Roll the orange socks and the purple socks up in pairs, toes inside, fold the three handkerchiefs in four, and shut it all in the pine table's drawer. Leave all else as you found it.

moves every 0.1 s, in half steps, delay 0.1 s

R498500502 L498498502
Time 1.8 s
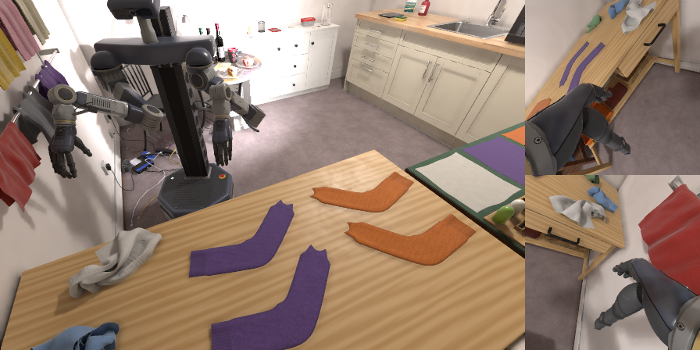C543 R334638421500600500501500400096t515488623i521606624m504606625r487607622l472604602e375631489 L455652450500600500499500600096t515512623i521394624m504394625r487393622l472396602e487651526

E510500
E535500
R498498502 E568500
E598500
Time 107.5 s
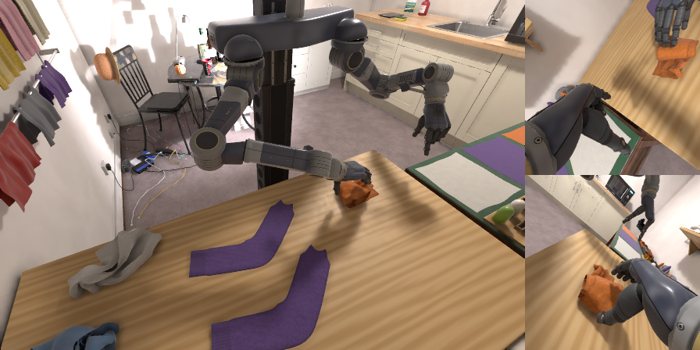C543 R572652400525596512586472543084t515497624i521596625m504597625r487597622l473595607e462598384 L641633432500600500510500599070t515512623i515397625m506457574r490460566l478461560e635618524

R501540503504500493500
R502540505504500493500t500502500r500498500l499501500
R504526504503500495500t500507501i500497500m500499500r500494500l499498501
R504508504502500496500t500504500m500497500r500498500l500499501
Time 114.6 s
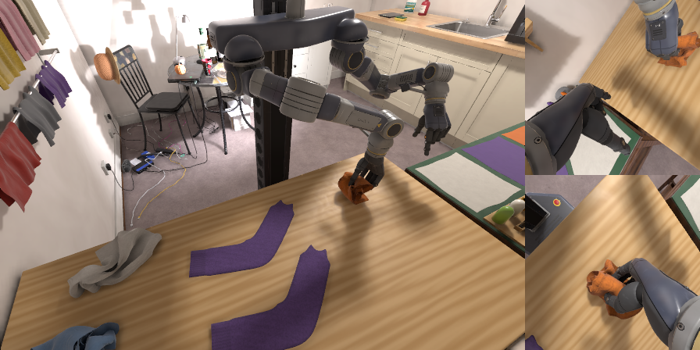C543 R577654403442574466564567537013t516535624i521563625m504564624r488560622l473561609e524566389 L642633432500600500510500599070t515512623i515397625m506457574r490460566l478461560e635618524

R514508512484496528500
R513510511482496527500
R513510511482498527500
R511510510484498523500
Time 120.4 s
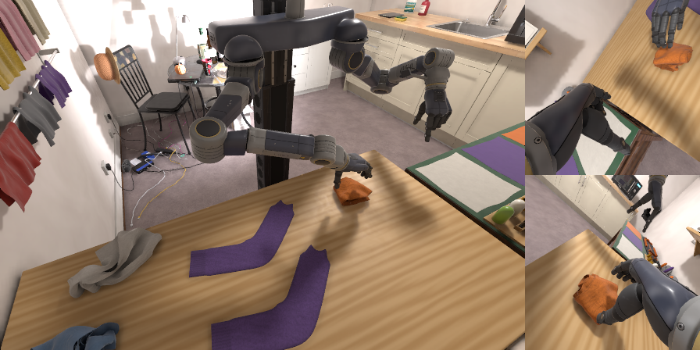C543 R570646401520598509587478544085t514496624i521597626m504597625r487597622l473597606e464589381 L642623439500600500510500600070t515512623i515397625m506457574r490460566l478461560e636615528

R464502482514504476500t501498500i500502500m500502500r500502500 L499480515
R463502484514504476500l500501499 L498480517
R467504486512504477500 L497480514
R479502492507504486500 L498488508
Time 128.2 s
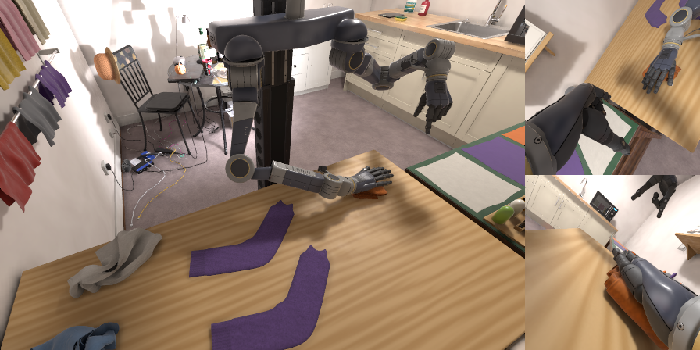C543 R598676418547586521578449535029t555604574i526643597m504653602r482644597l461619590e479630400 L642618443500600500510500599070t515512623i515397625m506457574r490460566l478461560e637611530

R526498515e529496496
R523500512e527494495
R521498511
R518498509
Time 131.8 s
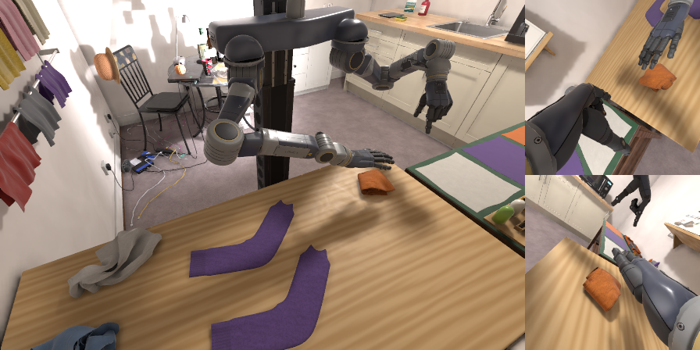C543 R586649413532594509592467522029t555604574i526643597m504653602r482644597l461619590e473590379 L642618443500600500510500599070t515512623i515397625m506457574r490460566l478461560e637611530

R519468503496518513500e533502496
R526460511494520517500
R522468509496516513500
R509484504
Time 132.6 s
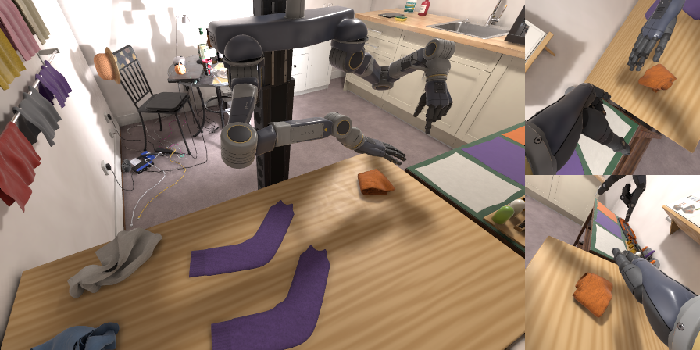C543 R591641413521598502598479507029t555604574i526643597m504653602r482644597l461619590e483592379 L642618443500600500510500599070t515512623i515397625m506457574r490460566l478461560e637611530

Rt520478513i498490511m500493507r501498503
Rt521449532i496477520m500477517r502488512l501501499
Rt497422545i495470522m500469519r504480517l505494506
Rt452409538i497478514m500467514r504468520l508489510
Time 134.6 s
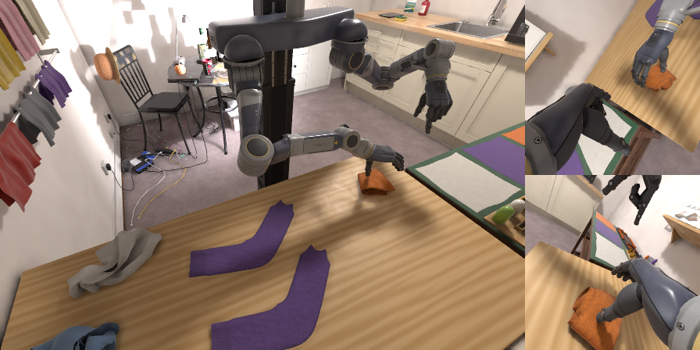C543 R606650418532595504594468511083t515498626i521596626m504597625r488596621l472597606e493604382 L642618443500600500510500599070t515512623i515397625m506457574r490460566l478461560e637611530

R497520501t500501499i500498499m500497500r500498500l500499501
R497522501t500501500i500499500m500499500r500496500l500496502
R497522501t500498499m500499500r500499500l500499501
R497522501t500502499i500498500m500498500r500499500l500499500
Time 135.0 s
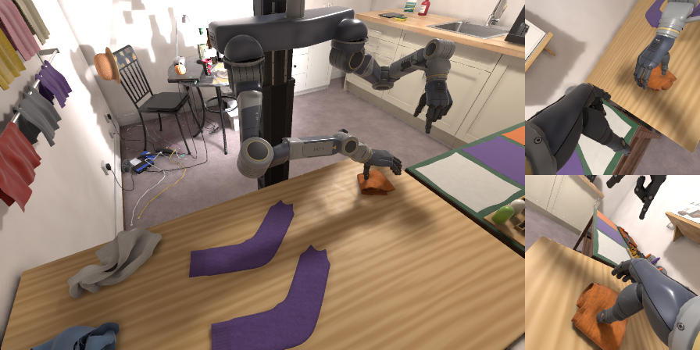C543 R606655418532595504594468511083t515498625i521596625m504596625r488594621l472595607e492607384 L642618443500600500510500599070t515512623i515397625m506457574r490460566l478461560e637611530

R497520501t500502500m500499500r500497500l500497501
R498514499t500501500i501500500r500499500l500499500
Rt500505500i500495500m500495500r500496500l500499500
R497506501i500495500
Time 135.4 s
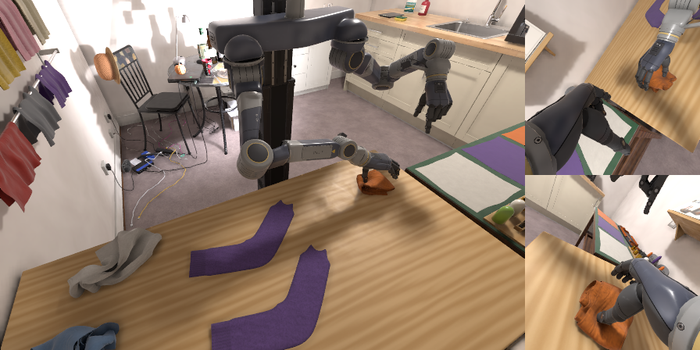C543 R606658418532595504594468511081t515498624i521595626m504595625r488592621l473589609e492609385 L642618443500600500510500599070t515512623i515397625m506457574r490460566l478461560e637611530

R497508501i500496500m500495500r500495500l499500500
Rt500505500i500496500m500495500
R498506499t500506500i500495500m500495500r500496500l499499499
R500508500t500506500m500495500r500497500l500500499
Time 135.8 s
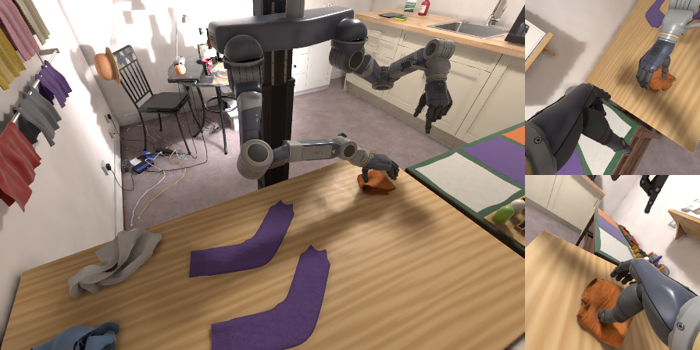C543 R605659418532595504594468511069t515503624i521588626m504588625r488587621l473586610e492609385 L642618443500600500510500599070t515512623i515397625m506457574r490460566l478461560e637611530

R499508502t500506500i500495500m500495500r500495500l500500499
Rt500506500i500496500l499502499
R497506501t501506501i500498500m500499500r500494500l499498498
Rt501510500i500496500m500498500r500495500l499497498
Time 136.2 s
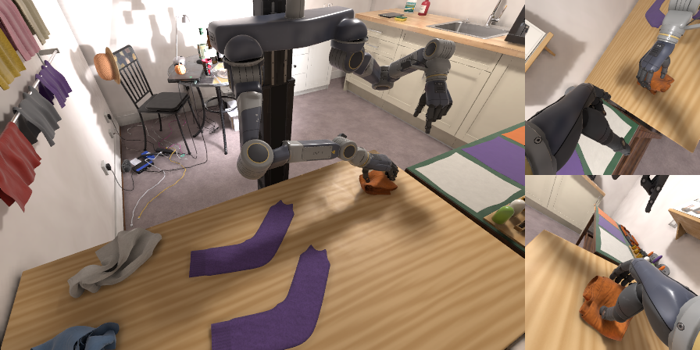C543 R605659418532595504594468511057t514510624i521582625m504582625r488582621l473582611e492609385 L642618443500600500510500599070t515512623i515397625m506457574r490460566l478461560e637611530

R497506501t501512499i500494499m500496499r500495500l500496498
Rt501511499i500493499m500495499r500496500l500498499
R499504502t501509499i500493499m500494499r500495500l500496500
R499504502i500494500m500495500r500495500l500495500
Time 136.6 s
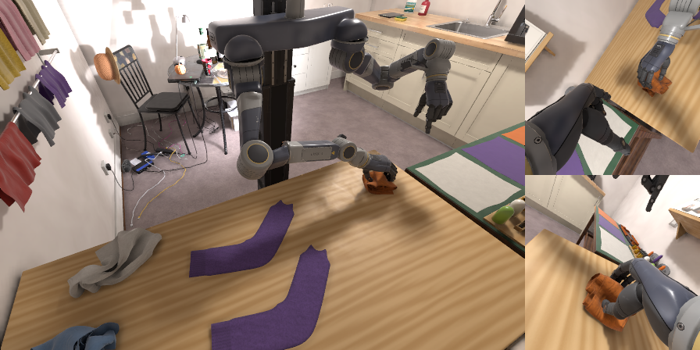C543 R605660418532595504594468511040t515522623i521576625m504578624r488576621l473578609e492610385 L642618443500600500510500599070t515512623i515397625m506457574r490460566l478461560e637611530

Rt500503500m500496500r500495500l500495500
Rt500500501r500496500l500496500
Ri500499500m500498500l500497500
Rt500498500i500501500r499500500l499500500
R497502501t500498501m500501501l500501500
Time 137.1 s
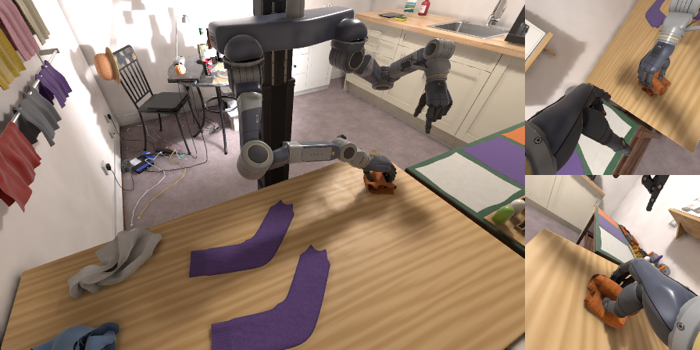C543 R606660418532595504594468511033t516525624i521572625m504573625r487570621l472572609e492610385 L642618443500600500510500599070t515512623i515397625m506457574r490460566l478461560e637611530

Rt500502500i500499500m500500501r500498500l500499500
Rt500507499i500496500m500499500
Ri500495500l500498500
Rt500508498i500495499m500497499r500498500l500498500
R497502501t500507499i500495500l500498500
Ri500496499m500497500r500498500
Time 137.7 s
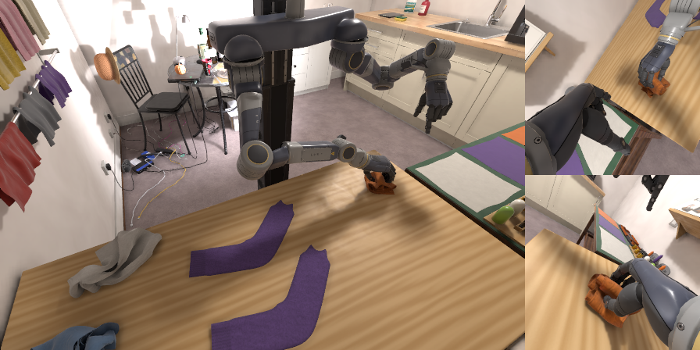C543 R605661418532595504594468511025t515530623i521569625m504572625r488568622l472570609e492610385 L642618443500600500510500599070t515512623i515397625m506457574r490460566l478461560e637611530

Rt501505499i500496499r500498500l500498500
Rt501505499i500496499m500497500r500497500l500498500
Rl500498500
Ri500496500
Rt500505499m500498500l500498500
Ri500496499r500498500
Rt500506499i500495499m500498500
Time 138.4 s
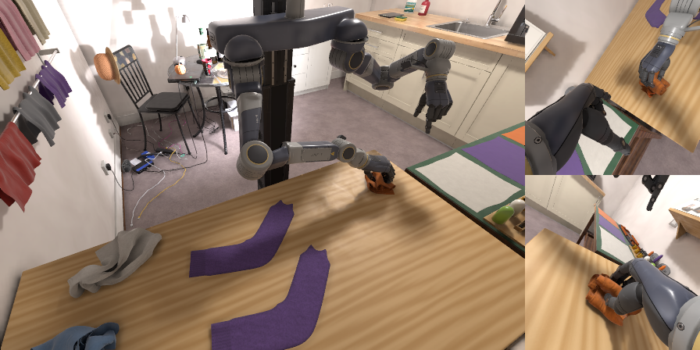C543 R605661418532595504594468511018t516534623i521566625m504568625r488565622l472567609e492610385 L642618443500600500510500599070t515512623i515397625m506457574r490460566l478461560e637611530

Rr500498500l500498500
Rm500498500r500498500
Rt501506499i500495499r500498500
Rt501506498m500498499r500498500l501499500
Ri500495499m500498499r500498500
Rt501507498i499494499l500499500
Rm500498500
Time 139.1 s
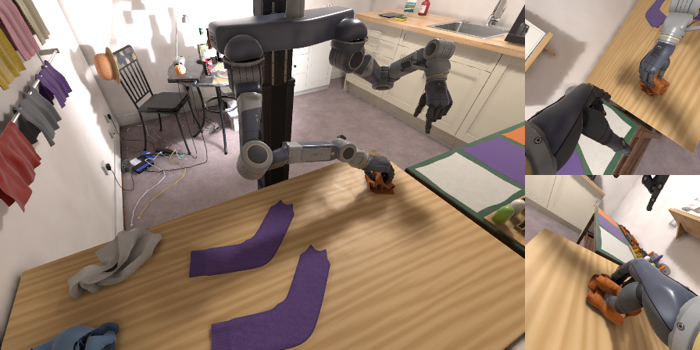C543 R605661418532595504594468511014t515536623i521564625m504566624r488562622l472563609e492610385 L642618443500600500510500599070t515512623i515397625m506457574r490460566l478461560e637611530

hold
Rr500498500l500499500
hold
R494494499497500505500m500498499e509478491
R490488497496498512500t501507498
R487484496499498515500
R484482496499498515500m500498500
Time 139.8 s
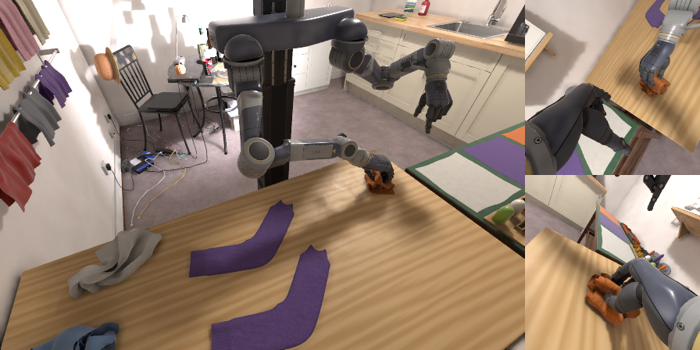C543 R604660417528596503595472512013t515536623i521564625m504564624r487561622l472562609e493606384 L642618443500600500510500599070t515512623i515397625m506457574r490460566l478461560e637611530

R484482496496498516500
R482482496496498516500l500499500
R483482494499498515500i500494498r500499499
R482482496498498517500t501507498
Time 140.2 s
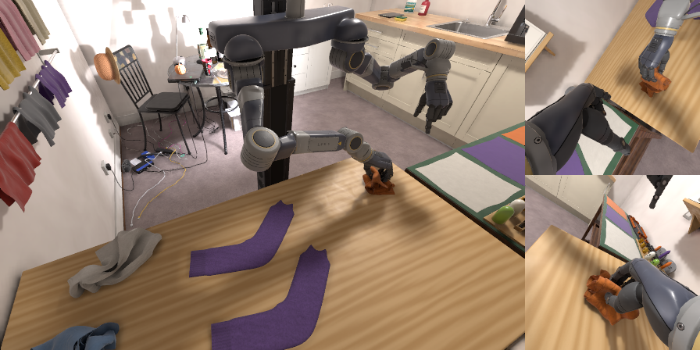C543 R601656416516599502598484513012t515536623i521563625m504564625r488560622l472562609e496596380 L642618443500600500510500599070t515512623i515397625m506457574r490460566l478461560e637611530

R482482496496496522500e523450494
R481482493494496526500i500495499r500499500e530446497
R481484493495496529500e535450502
R479484492494496530500e531464504
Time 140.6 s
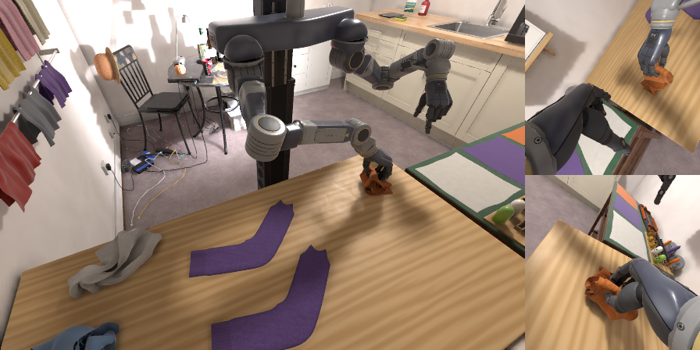C543 R596653415500600499599500516012t515536623i521562625m504564625r487560622l472561609e501586379 L642618443500600500510500599070t515512623i515397625m506457574r490460566l478461560e637611530

R479484494494494530500e530468506
R477484493494494530500t501508498m500498500r500499500
R476484490492496530500
R476484490493496528500l500499500
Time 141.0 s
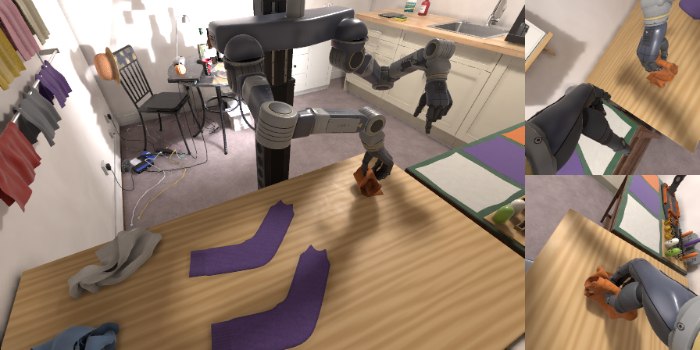C543 R591650413477597495595524519011t515536623i521562625m504563625r487560622l472561609e508578380 L642618443500600500510500599070t515512623i515397625m506457574r490460566l478461560e637611530

R476486490495496529500i500494498m500498499r500498500
R474486489494496530500t501508497
R472486488494496530500
R471486490493496528500e529480514
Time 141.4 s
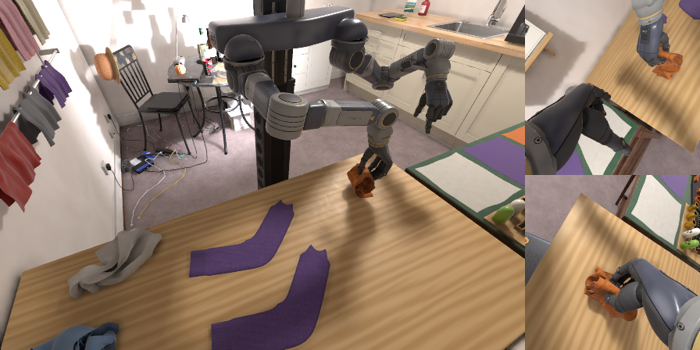C543 R585646410456589489587545520011t516536623i521562625m504563625r487559622l472560609e514573383 L642618443500600500510500599070t515512623i515397625m506457574r490460566l478461560e637611530

R480492495496496518500e523486512
R492496498
R497498501499500502500
hold
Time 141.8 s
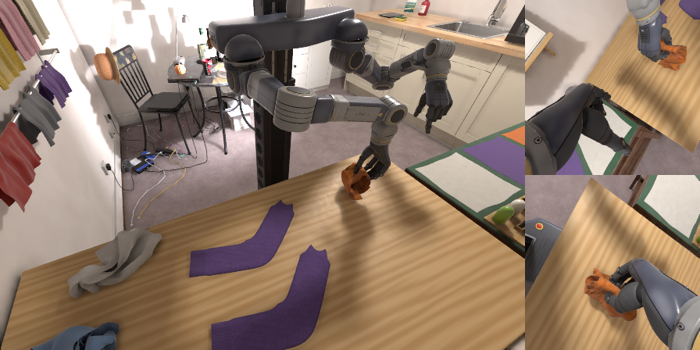C543 R581644409445582486579557521011t516536623i521562625m504562624r487558622l472560609e517570384 L642618443500600500510500599070t515512623i515397625m506457574r490460566l478461560e637611530

hold
hold
hold
R496500500499500502500
R489508495496498512500
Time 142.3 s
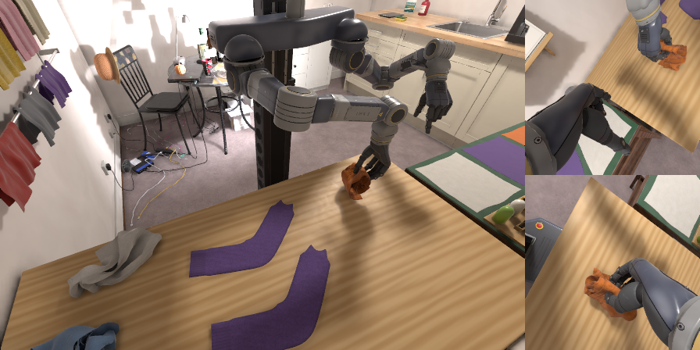C543 R581644408444582485579558520011t516536623i521562625m504562624r487558622l472560609e518570385 L642618443500600500510500599070t515512623i515397625m506457574r490460566l478461560e637611530

R482516491493494523500
R478520491490492529500
R478518491490494529500
R478518491490494529500
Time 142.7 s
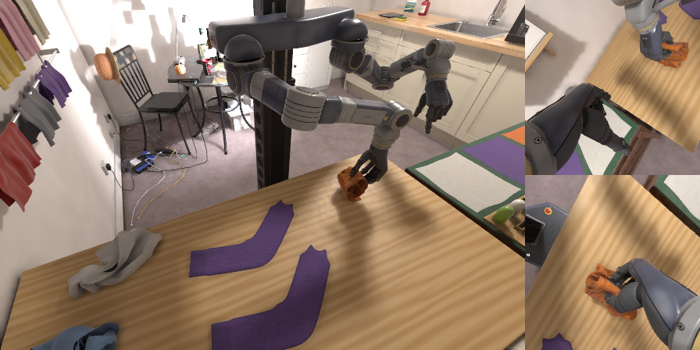C543 R577647406432570479567572520010t516536623i521561625m504562624r487558622l472560609e523572387 L642618443500600500510500599070t515512623i515397625m506457574r490460566l478461560e637611530

R478520491490492529500e539508529
R478520491490492529500
R480518490490494529500
R479518492491496522500
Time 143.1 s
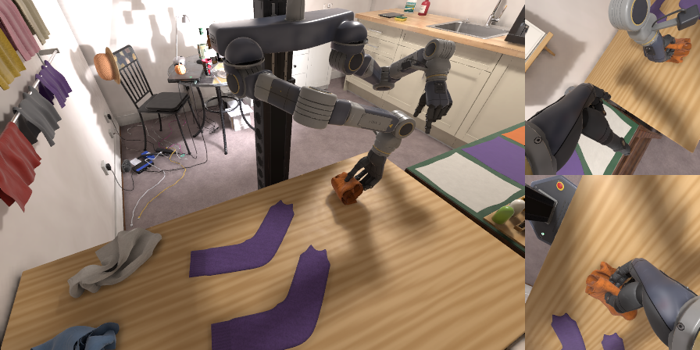C543 R572651404419551471548586518010t516537623i521561625m504562624r487558622l472560609e531574393 L642618443500600500510500599070t515512623i515397625m506457574r490460566l478461560e638612530

R478518491493496514500
R477516488495496511500
R478516491497496510500
R479516492496496512500
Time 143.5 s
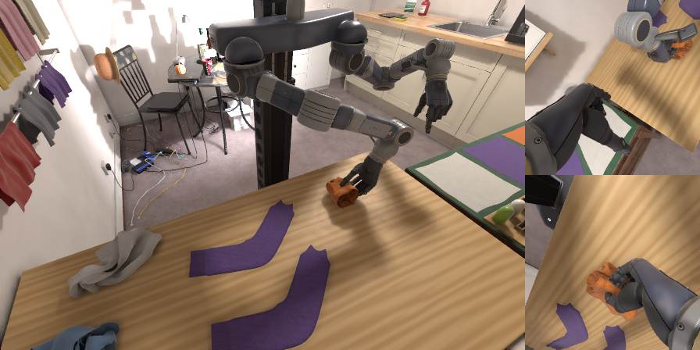C543 R568655401415540467537592515010t516537623i521561625m504562624r487558622l472560609e535578396 L642618443500600500510500599070t515512623i515397625m506457574r490460566l478461560e638611530

R479516492495498511500
R487510496497498505500
hold
hold
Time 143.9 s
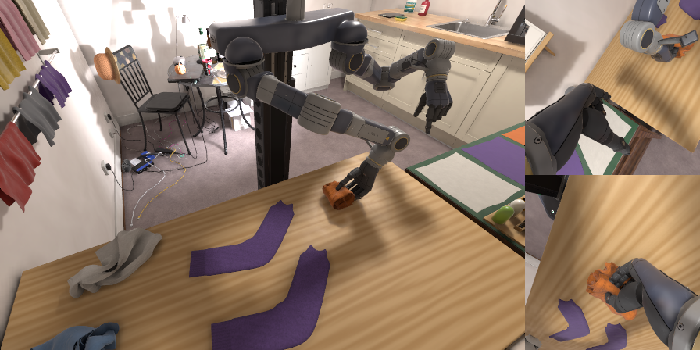C543 R565657400413534464531594513010t516537623i521561625m504562624r487558622l472560609e535581396 L642618443500600500510500599070t515512623i515397625m506457574r490460566l478461560e638612530

hold
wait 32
R499500502504500493500t500507498i499495499m500499500
R501500503505500485500t500502500i499498500m500500501r500503500l500502500
R502498501507500481500t500495501i500502501m500502501r500506500l500506500
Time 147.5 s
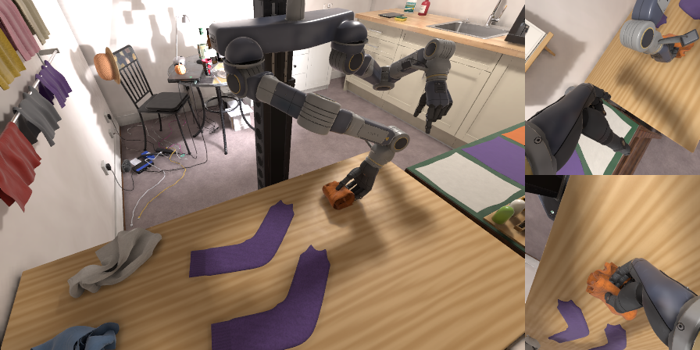C543 R565657400414536464533593515010t516537623i521561625m504562624r487558622l472560609e534580395 L642618443500600500510500599070t515512623i515397625m506457574r490460566l478461560e638612530

R502500501507500481500t500491501i500505501m500504501r500508500l500508500
R501500503507502481500t500491500i500505500m500505500r500507500l501507500
R503498504507500481500m500502500r500503500l501503500
R504498502510500480500t500496500i500503500m500503500r500503500l500503500
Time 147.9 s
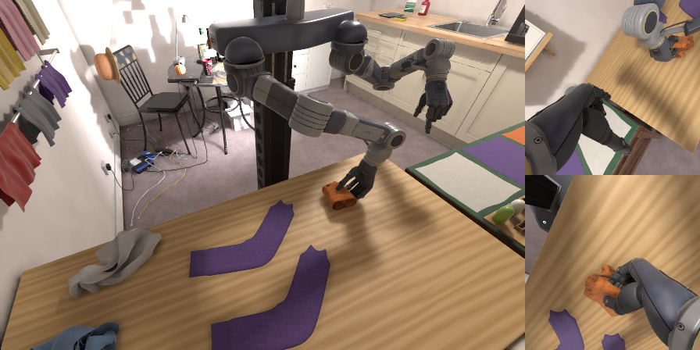C543 R566658400420550467546587519022t515528624i521566626m504566625r487566622l472568609e528579391 L642618443500600500510500599070t515512623i515397625m506457574r490460566l478461560e638612530

R503500504510500480500t500497500i500504500m500503500r500504500l500504500e468492480
R501500503508500479500i500503500
R501498503509500478500t500497500i500503500m500504500r500504500l500504500
R503498504510500476500
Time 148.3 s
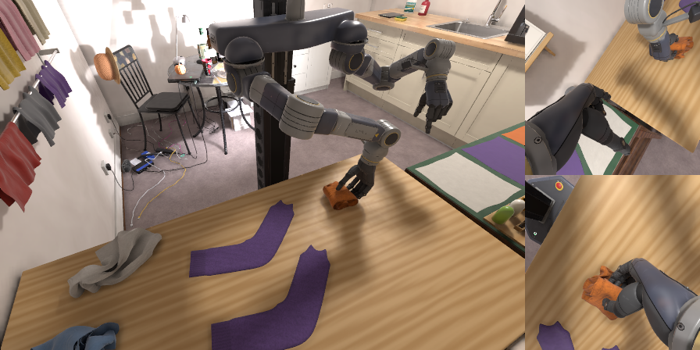C543 R568659401429564470559577524030t515524624i521569625m504569625r487570622l472572609e521577386 L642618443500600500510500599070t515512623i515397625m506457574r490460566l478461560e638611530

R503498504510500476500t500497500i500504500m500504500r500503500l500503500
R501498503510500476500i500503500
R501498503512500475500t500497500i500504500m500503500r500503500l500503500e453502481
R504496502512500475500
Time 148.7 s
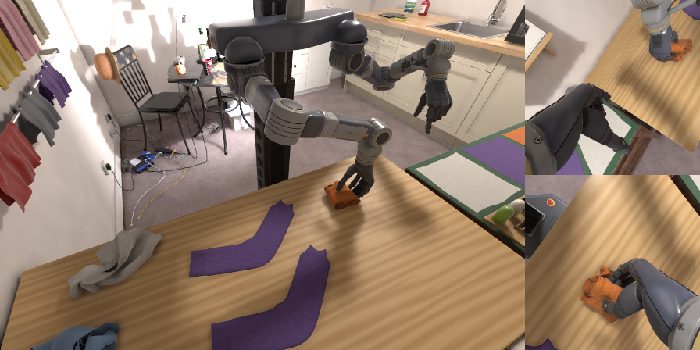C543 R569659402442577476572563530036t515521624i521572625m504573625r487573622l472575609e511578382 L642618443500600500510500599070t515512623i515397625m506457574r490460566l478461560e638612530

R504496502510500476500t500496500i500504500m500503500r500503500l500504500
R503498504509500478500
R503498504509500478500t500496500i500504500m500504500r500504500l500503500
R506496505509500478500l500502500
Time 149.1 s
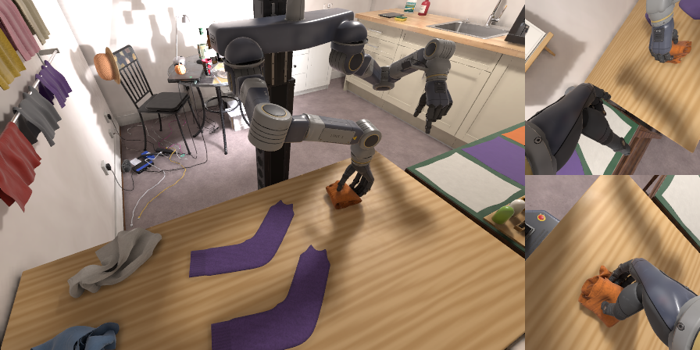C543 R571659402457589482582546534043t515517624i521576625m504576625r487576622l472579609e501579379 L642618443500600500510500599070t515512623i515397625m506457574r490460566l478461560e638612530

R511496505509500478500t500497500i500503500m500504500r500504500l500503500
R516496508511500479500i500502500
R520496510511500479500t500496500i500503500m500503500r500503500l500504500
R520496510508500479500i500503500e482518500
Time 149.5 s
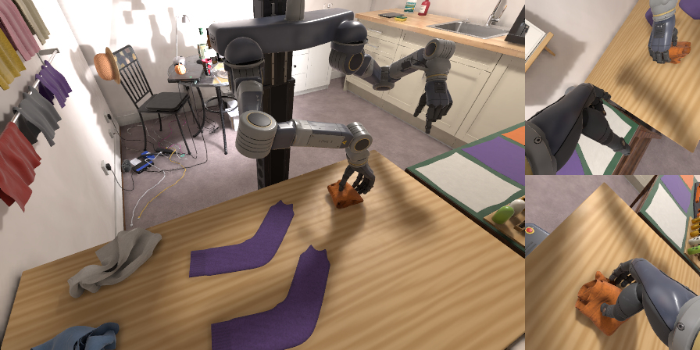C543 R575658404473596489588529537051t515514624i521580625m504580625r487581622l472582609e493584378 L642618443500600500510500599070t515512623i515397625m506457574r490460566l478461560e638612530

R520496510507502481500t500497500i500504500m500503500r500503500l500503500e482516500
R517496511508502484500t500498500m500503500l500502500e484520501
R512496508507500486500t500497500i500503500m500504500r500504500l500503500e486520502
R506492505504498487500i500503500e484512501
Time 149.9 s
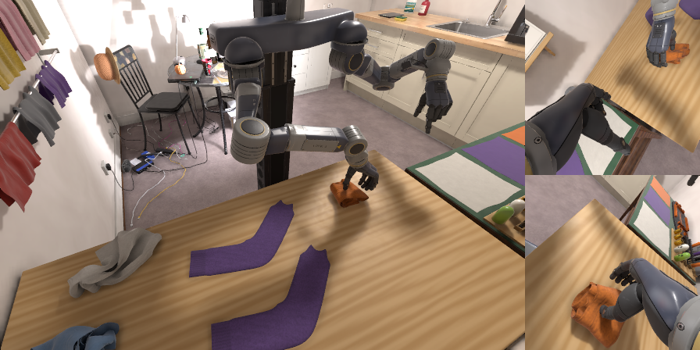C543 R580658406487599495592514537058t515510624i521584625m504583625r487584622l472586609e490588378 L642618443500600500510500599070t515512623i515397625m506457574r490460566l478461560e638612530

R503486504504500488500t500497500i500503500m500503500r500503500l501503500
R502480501504500491500t500497500i500503500m500503500r500503500l501501500
R501472503504500493500t500497500i500503500m500503500r500503500l500502499
R501464503503500495500t500497500i500503500m500503500r500503499l500502499
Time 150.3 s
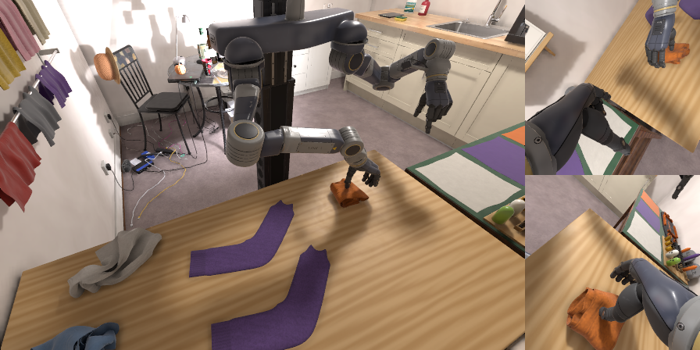C543 R582655407495600498592505538065t515507624i521587625m504587625r487587622l472590609e486590378 L642618443500600500510500599070t515512623i515397625m506457574r490460566l478461560e638612530

R501460503503500495500t500497500i500503500m500503500r500503499l500504499
R501456503t500497500i500503500m500503500r500503500
R501458503500500496500
R501474503l500502499e501486498
